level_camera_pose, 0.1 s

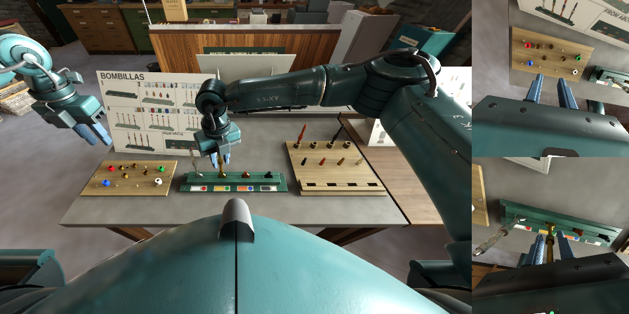R -47 378 299, 0 100 0, 89 0 45, 28. L -377 302 315, -1 100 0, 100 1 0, 30. Base. Head 0 50. Camera 492, 0 77 64, 100 0 0
R488595325500600500589500545028 L406575329499600500600501500030 B500500500 E500500

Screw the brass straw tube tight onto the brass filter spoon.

R488595325500600500561500579028 L406576329499600500600501500030
